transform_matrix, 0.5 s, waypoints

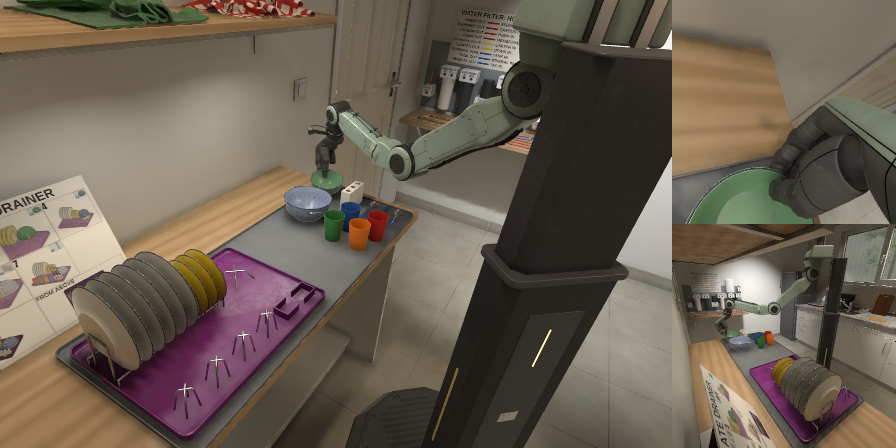R 733 284 75, -22 -2 -97, 97 6 -22, 0, tips 20 48 148, 30 63 149, 8 62 149, -13 48 76. Base. Camera -664 594 726, 83 -22 -52, -21 -97 9
matrix: -0.060 0.973 -0.221 0.733 0.998 0.056 -0.025 0.284 -0.012 -0.222 -0.975 0.075; gripper: 0.000; thumb: 0.020 0.048 0.148; index: 0.030 0.063 0.149; middle: 0.008 0.062 0.149; ring: -0.013 0.048 0.076
base: 0.000 0.000 0.000

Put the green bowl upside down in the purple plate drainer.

matrix: -0.086 0.979 0.185 0.697 0.958 0.132 -0.255 0.346 -0.274 0.156 -0.949 0.164; thumb: 0.023 0.073 0.137; index: 0.027 0.052 0.144; middle: 0.007 0.050 0.142; ring: -0.013 0.049 0.071
